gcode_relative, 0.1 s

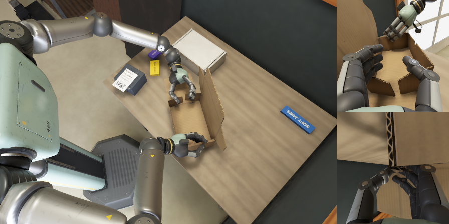R 591 -162 87, 82 -4 -57, 4 100 0, 8, tips 0 -8 145, 23 18 147, 0 18 147, -23 5 147. L 585 62 96, -4 -100 -7, -97 6 -25, 42, tips 0 31 145, 23 -28 147, 0 -29 147, -23 -29 147. Base. Camera 496 -374 967, 0 41 -91, 96 -25 -11

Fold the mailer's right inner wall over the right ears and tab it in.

T1 G91 G1 X0.0 Y0.0 Z0.0 A0.0 B0.0 C0.0 S0.0
T1 M100 (thumb) 0.0 4.1 -3.0
T1 M100 (index) 0.0 -3.4 -1.2
T1 M100 (middle) 0.0 -4.4 -1.6
T1 M100 (ring) 0.0 -3.5 -2.0
T2 G91 G1 X0.0 Y0.0 Z0.0 A0.0 B0.0 C0.0 S44.2
